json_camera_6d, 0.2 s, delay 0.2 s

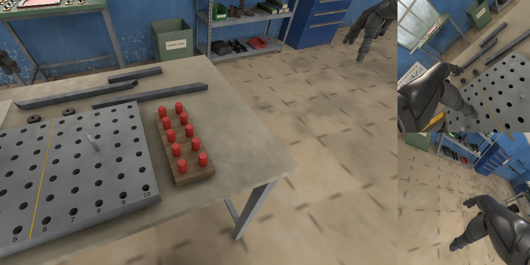R 451 -244 541, 0 67 74, 26 -72 64, 96, tips 15 -12 123, 24 104 125, 6 106 125, -10 40 66, -21 39 60. L -388 -97 366, 0 67 74, 29 71 -64, 96, tips 15 12 123, 23 -106 124, 6 -106 125, -10 -41 66, -22 -39 60. Base. Head 0 41. Camera 440, 0 -67 -74
{"right": {"position": [0.451, -0.244, 0.541], "rotation": [-0.966, -0.193, 0.173, 0.259, -0.719, 0.644], "gripper": 0.096, "thumb": [0.015, -0.012, 0.123], "index": [0.024, 0.104, 0.125], "middle": [0.006, 0.106, 0.125], "ring": [-0.010, 0.040, 0.066], "little": [-0.021, 0.039, 0.060]}, "left": {"position": [-0.388, -0.097, 0.366], "rotation": [0.956, -0.218, 0.198, 0.295, 0.709, -0.640], "gripper": 0.096, "thumb": [0.015, 0.012, 0.123], "index": [0.023, -0.106, 0.124], "middle": [0.006, -0.106, 0.125], "ring": [-0.010, -0.041, 0.066], "little": [-0.022, -0.039, 0.060]}, "base": [0.000, 0.000, 0.000], "head": [0.000, 0.709]}

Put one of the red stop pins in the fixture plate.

{"right": {"position": [0.451, -0.219, 0.568], "rotation": [-0.966, -0.193, 0.173, 0.259, -0.719, 0.645], "gripper": 0.066, "thumb": [0.015, 0.008, 0.124], "index": [0.024, 0.083, 0.126], "middle": [0.006, 0.086, 0.125], "ring": [-0.010, 0.040, 0.066], "little": [-0.021, 0.040, 0.060]}, "left": {"position": [-0.388, -0.097, 0.366], "rotation": [0.956, -0.219, 0.198, 0.295, 0.709, -0.640], "gripper": 0.096, "thumb": [0.015, 0.012, 0.123], "index": [0.023, -0.106, 0.124], "middle": [0.005, -0.106, 0.125], "ring": [-0.010, -0.041, 0.066], "little": [-0.021, -0.039, 0.060]}, "base": [0.000, 0.000, 0.000], "head": [0.002, 0.709]}
